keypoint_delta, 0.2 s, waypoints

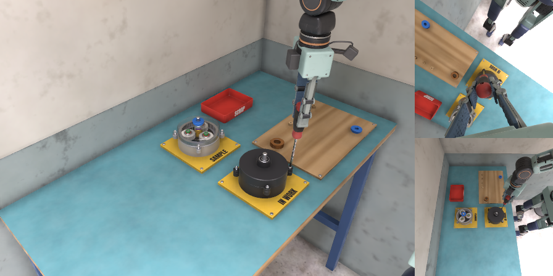R 223 490 743, -1 100 0, 9 0 -100, 31. Base. Camera 1583, -1 60 80, 100 1 0

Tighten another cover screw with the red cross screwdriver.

R500497500502500469498500531 B500500500
